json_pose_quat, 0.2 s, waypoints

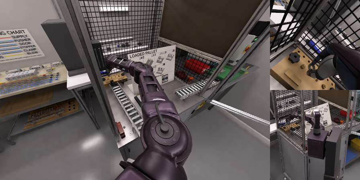R 609 -522 94, 10 -5 -99, 88 -47 11, 8, tips 13 23 105, 13 51 106, 6 37 56, -8 33 51, -18 33 46. Base. Head -60 43. Camera 94 -75 516, 36 -63 -68, -87 -50 0
{"arm": {"position": [0.609, -0.522, 0.094], "rotation": [0.048, 0.856, 0.514, 0.028], "gripper": 0.008, "thumb": [0.013, 0.023, 0.105], "index": [0.013, 0.051, 0.106], "middle": [0.006, 0.037, 0.056], "ring": [-0.008, 0.033, 0.051], "little": [-0.018, 0.033, 0.046]}, "base": [0.000, 0.000, 0.000], "head": [-1.050, 0.751]}

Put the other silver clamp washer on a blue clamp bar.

{"arm": {"position": [0.566, -0.511, 0.112], "rotation": [0.055, 0.839, 0.540, 0.038], "gripper": 0.000, "thumb": [0.013, 0.032, 0.103], "index": [0.014, 0.043, 0.104], "middle": [0.006, 0.037, 0.055], "ring": [-0.008, 0.034, 0.050], "little": [-0.018, 0.034, 0.045]}}
